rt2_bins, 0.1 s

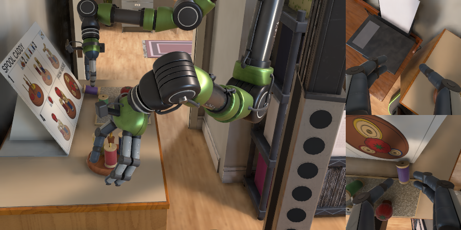R 645 -59 1050, 3 2 -100, 42 -91 0, 42, tips 0 -30 145, 12 29 147, -12 29 147. L 387 583 1158, 35 35 -87, 71 -71 0, 67, tips 0 43 145, 12 -42 146, -12 -42 146. Base. Camera 173 1203 1629, 12 -87 -47, -99 -16 5

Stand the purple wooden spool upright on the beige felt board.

0 129 128 121 128 128 128 171 128 128 128 128 128 128 128 128 128 128 128 128 128 128 128 118 128 128 128 128 128 128 128 128 128 128 128 128
